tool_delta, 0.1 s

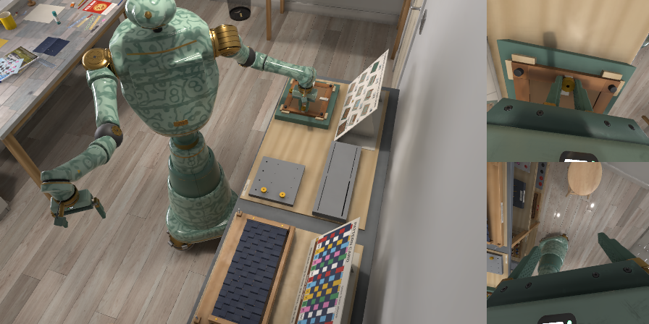R -576 1108 660, 1 100 1, -97 1 -24, 110. L 214 1428 1444, 0 100 0, -93 0 36, 22. Base. Camera 1510, -5 79 62, 100 6 0

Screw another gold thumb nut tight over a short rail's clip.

R500500500 L500501500499500544490 B500500500
